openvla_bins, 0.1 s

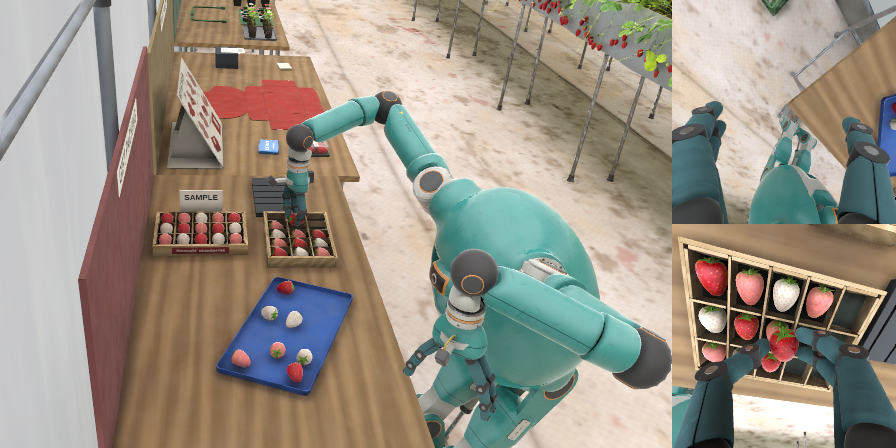R -113 -21 1924, -8 86 50, -40 -49 78, 27, tips 0 -23 146, 12 20 147, -12 21 147. L 189 276 1168, -9 86 50, -82 -35 46, 126, tips 0 75 145, 12 -74 147, -12 -74 147. Camera 1027, 8 -86 -50

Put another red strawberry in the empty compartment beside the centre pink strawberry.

128 127 135 127 130 129 47 128 128 128 128 128 128 128 128 128 128 128 128 128 128 128 255 128 128 128 128 128 128 128 128 128
